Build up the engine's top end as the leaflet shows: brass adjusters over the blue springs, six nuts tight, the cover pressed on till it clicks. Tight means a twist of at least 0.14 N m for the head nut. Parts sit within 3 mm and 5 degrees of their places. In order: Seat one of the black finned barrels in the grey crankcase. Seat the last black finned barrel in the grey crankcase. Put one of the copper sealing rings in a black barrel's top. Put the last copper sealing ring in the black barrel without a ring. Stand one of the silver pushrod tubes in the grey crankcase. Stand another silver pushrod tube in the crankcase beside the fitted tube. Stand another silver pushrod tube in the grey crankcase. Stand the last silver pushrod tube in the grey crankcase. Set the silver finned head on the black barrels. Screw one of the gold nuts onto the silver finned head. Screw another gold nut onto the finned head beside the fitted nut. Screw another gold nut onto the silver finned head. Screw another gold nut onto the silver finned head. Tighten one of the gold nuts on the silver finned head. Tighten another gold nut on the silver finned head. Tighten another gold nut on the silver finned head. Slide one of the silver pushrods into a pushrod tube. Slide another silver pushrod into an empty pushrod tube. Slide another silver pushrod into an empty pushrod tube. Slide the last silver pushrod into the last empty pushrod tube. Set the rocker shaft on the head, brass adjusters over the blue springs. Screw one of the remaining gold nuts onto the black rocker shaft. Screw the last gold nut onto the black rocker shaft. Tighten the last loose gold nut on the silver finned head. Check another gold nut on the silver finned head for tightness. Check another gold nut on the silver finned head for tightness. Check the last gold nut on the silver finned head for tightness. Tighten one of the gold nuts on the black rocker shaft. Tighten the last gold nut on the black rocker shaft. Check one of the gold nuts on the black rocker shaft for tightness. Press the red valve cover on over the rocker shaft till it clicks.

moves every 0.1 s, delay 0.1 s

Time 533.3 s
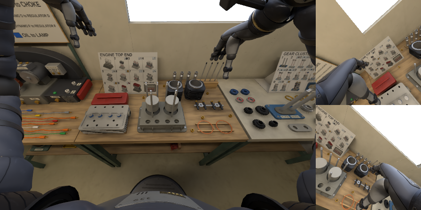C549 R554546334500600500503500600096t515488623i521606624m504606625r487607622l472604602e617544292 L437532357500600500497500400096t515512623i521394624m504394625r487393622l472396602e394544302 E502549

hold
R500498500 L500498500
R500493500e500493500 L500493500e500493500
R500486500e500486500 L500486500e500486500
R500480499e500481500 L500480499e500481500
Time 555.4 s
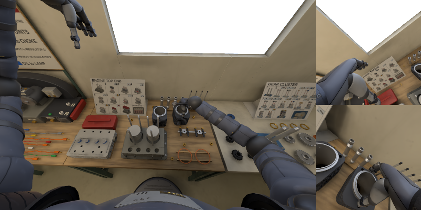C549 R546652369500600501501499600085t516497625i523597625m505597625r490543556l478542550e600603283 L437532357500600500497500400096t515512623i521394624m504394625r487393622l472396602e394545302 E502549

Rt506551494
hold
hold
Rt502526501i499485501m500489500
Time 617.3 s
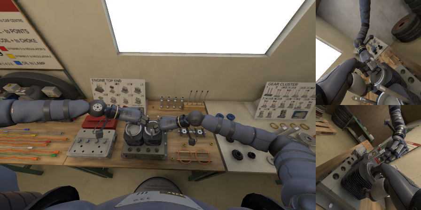C549 R506641321472594520404472495027t515527625i524571625m506567625r490541566l479540559e613593280 L480620321533592519406532508023t515471624i524433625m506433625r490459560l479461555e377552283 E502549

Ri500496500 Lt500501500r500501503
L500500500r500500502l500500502
Ri500498500 Lr500500502
hold
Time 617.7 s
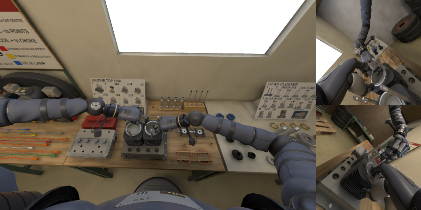C549 R506641321472594520404472495025t515527625i524568625m506567625r490541566l479540559e613593280 L480618321533592519406532508024t515473624i524433625m506433625r490460564l478461558e376551282 E502549

Lr500499501
Ri499499500
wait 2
Ri500499500 L500500501
L500501502
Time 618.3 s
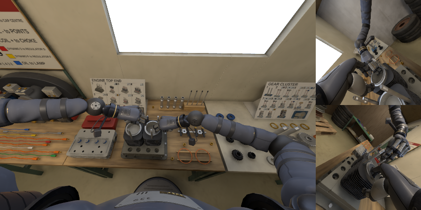C549 R506641321472594520404472495025t515527625i523567625m506567625r490541566l479540559e613593280 L480618321533592519406532508024t515473624i524433625m506433625r490460566l478461559e376551282 E502549

hold
Ri501499500
hold
hold
R500496500
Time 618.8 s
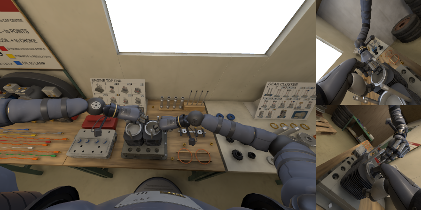C549 R506641322472594520404472495025t515527625i524567626m506567625r490541566l479540559e613593280 L480619322533592519406532508024t515473624i524433625m506433625r490460566l478461559e377552283 E502549

R500494500t500505500m500496500
R501495499m500495500
Rt500505500m500495500
R500500500t500505500m500495500
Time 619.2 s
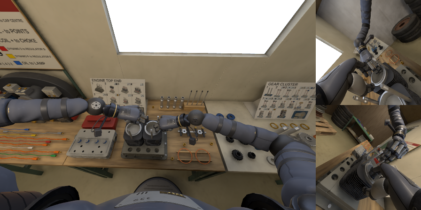C549 R506639321472594520404472495018t515531625i524566626m506563625r490541566l479540559e613592280 L480619322533592519406532508024t515473624i524433625m506433625r490460566l478461559e377552283 E502549

R500500500t500503500m500495500
Rt500502499i499499499m500499499
Rt501518494i498490498m499492496r500500498l500500499
Rt504534484i498483494m499485491r500500497l500500497
Rt506543476i497479492m499479488
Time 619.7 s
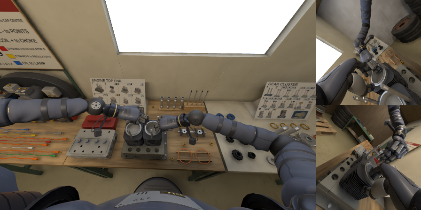C549 R506639321472594520404472495013t515534624i523564625m506560625r491541565l479540558e613592280 L480619322533592519406532508024t515473624i524433625m506433625r490460566l478461559e377552283 E502549

Rt506541476r499500497l500500498
Ri498480492m499479488r499500497l500500498
R499499501499500501500r500500497l501501498
R499499500498500501500t506540477r500501497l501501498
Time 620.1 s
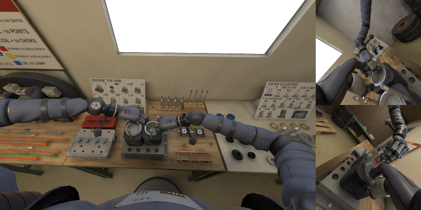C549 R506639322472594520404473495011t516536624i523563625m507560625r490540561l479540555e613592280 L480619322533592519406532508024t515473624i524433625m506433625r490460566l478461559e376552283 E502549

R499500498498500501500
R499501498497500501500t503540477r500501497l500500498
hold
R499502498498499500500
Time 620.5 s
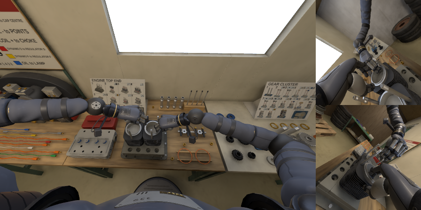C549 R506639322472595517404472497010t517536624i524563625m509560625r490541558l479541553e613592281 L480619322533592519406532508024t515473624i524433625m506433625r490460566l478461559e376552283 E502549

R499504498r500501498l500501499
R499505497500499500500
R499507497501500501500
R499508497501500501500
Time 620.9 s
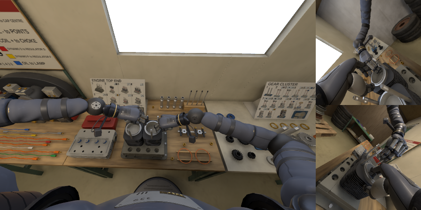C549 R506639322472595517404472496010t517536624i524563625m509560625r490542556l478541551e612592281 L480619322533592519406532508024t515473624i524433625m506433625r490460566l478461559e376552283 E502549

R499509497501499500500
R499510497
hold
Rt504540477m495479489r499501500
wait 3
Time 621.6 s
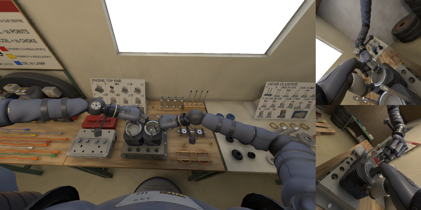C549 R506639323471594519404472496010t517536623i524563625m510560625r490543556l478542551e613593281 L480619322533592519406532508024t515473624i524433625m506433625r490460566l478461559e376552283 E502549

R499506497
R499503497
R499499497
R499496497
R499494497499499501500
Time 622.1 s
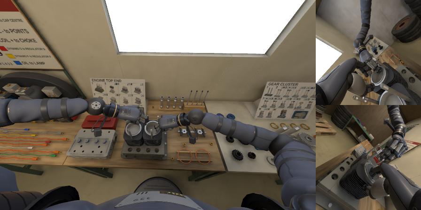C549 R507639322472594518404473496010t518536623i524563625m510560625r490543556l478542551e613592280 L480619322533592519406532508024t515473624i524433625m506433625r490460566l478461559e377552282 E502549

R499491497499500501500
R499489497499500501500
R500486497499499502500
R500486497
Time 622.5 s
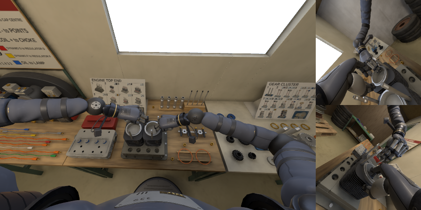C550 R507639321474595516404474497010t518536623i524563625m511561626r490543556l478542551e613592280 L480619321533592519406532508024t515473624i524433625m506433625r490460566l478461559e377551282 E502549

hold
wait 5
R499490496
R499492496502499502500
R499494496
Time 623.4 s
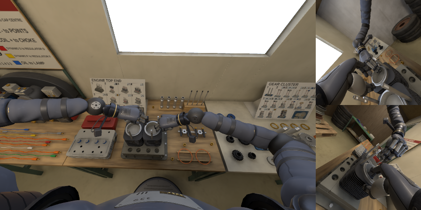C550 R507639321473595515404473497010t518537623i524563625m511561626r490543556l478542551e613592280 L480619321533592519406532508024t515473624i524433625m506433625r490460566l478461559e377551282 E502549

R499496496
R499497496502500502500
R499498496
R500498496
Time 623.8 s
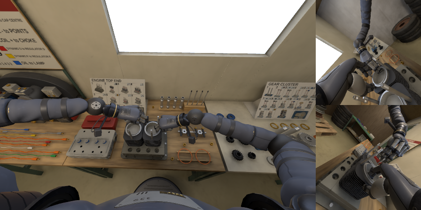C550 R507640321473595518404473496010t518537623i524563625m511561626r490543556l478542551e613593280 L480619321533592519406532508024t515473624i524433625m506433625r490460566l478461559e377552282 E502549

R499497496
R499497497
R499499497
hold
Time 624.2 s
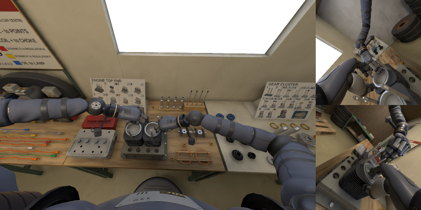C550 R506642322473594518404473497010t518537623i524563625m511561626r490543556l478542551e612594280 L480619322533592519406532508024t515473624i524433625m506433625r490460566l478461559e377552282 E502549

hold
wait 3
R500499499500500500500
hold
hold
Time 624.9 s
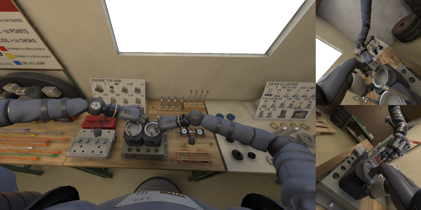C549 R506642322472594518404472497010t518537623i524563625m511561626r490543556l478542551e612594280 L480619322533592519406532508024t515473624i524433625m506433625r490460566l478461559e376552282 E502549

hold
R500500500500500500500
hold
hold
hold
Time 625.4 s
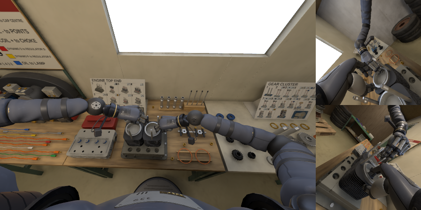C549 R506642322473595517404473498010t518537623i524563625m511561626r490543556l478542551e612594280 L480619322533592519406532508024t515473624i524433625m506433625r490460566l478461559e377552283 E502549

Rt502529486i497486495m495484492
Rt500509497i499496499m498495498
Rt500499500i500501500m501501500
Rt500498500i501502500m502502500
Rt500498499i501504500m501503499
Rt500496499i500505500m501505499
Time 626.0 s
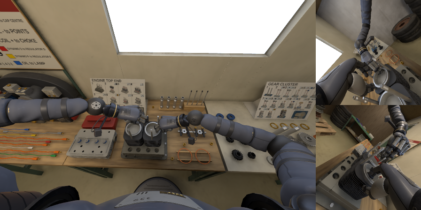C549 R506642322472595518404472497015t518533624i524564625m511563626r490543556l478542551e612594280 L480619322533592519406532508024t515473624i524433625m506433625r490460566l478461559e377552283 E502549

Rt498493500i500505500m499505499r500500503l500498504
Rt498495501i499502501m497503500r500499504l500499503
R500499499t498497501i499498500m498500500r500498507l501497504
R500498498501499500500i500497500m497499500l501498503
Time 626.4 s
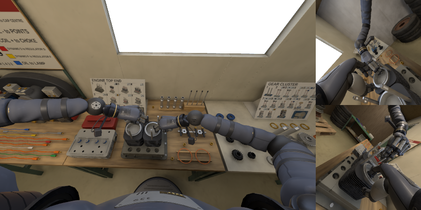C549 R506642322472594518404472497026t517527624i524570625m509568625r490542559l478540554e612594280 L480619322533592519406532508024t515473624i524433625m506433625r490460566l478461559e377552283 E502549

R500497497t499500500r500500503l501499503
R499497498501499501500r500500502
Rr500500502l500500501
R500500500l500500501
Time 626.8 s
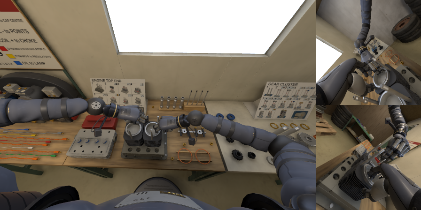C549 R506641321472594518404472496025t515527624i524567625m507567625r490541564l479538558e613593280 L480619322533592519406532508024t515473624i524433625m506433625r490460566l478461559e377552283 E502549

Rr500499501
R500497500l501501501 L500499500
R500487499 L500494500
R501476499t500499500i500501500m500501500 L499488500
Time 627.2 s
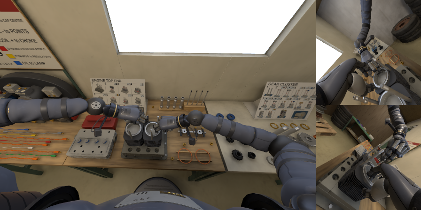C549 R506640321471594518404472495025t515527624i524567625m506567625r490540566l479539559e613593280 L480618322533592519406532508024t515473624i524433625m506433625r490460566l478461559e377552283 E502549

R502470499499502499500 L497482500500499500500
R504471497499504499500t500496500i500503500m500504500 L494481501499497501500
R508484495498508499500t500497500m500503500 L488486503498493501500
R512498492497511499500t500495500i500505500m500505500 L482491504497490501500
